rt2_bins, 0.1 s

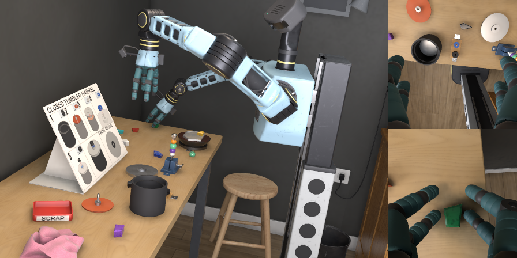R 578 -538 27, 52 -8 -85, -16 -99 0, 31, tips 19 -24 131, 19 23 131, -19 23 131, -19 -23 131. L 481 213 345, 0 0 -100, 0 -100 0, 112, tips 19 66 131, 19 -66 131, -19 -66 131, -19 66 131. Base. Camera 181 1751 719, 8 -95 -29, -99 -12 12

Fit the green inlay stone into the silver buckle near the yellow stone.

0 128 128 128 128 128 128 198 128 133 128 128 124 128 128 123 128 128 133 128 128 128 128 128 128 128 0 128 128 128 128 128 128 128 128 128 128 128 128 128 128 128
